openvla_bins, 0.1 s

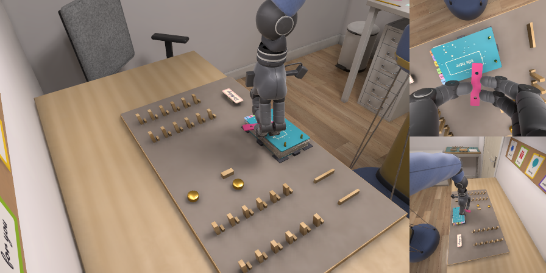R 142 -25 753, 2 75 66, 14 65 -75, 13, tips 0 -21 159, 15 14 160, -15 14 160. Base. Camera 571, -3 -74 -67

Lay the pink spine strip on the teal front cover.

145 131 125 128 112 114 0 128 128 128 128 128 128 128 128 128 128 128 128
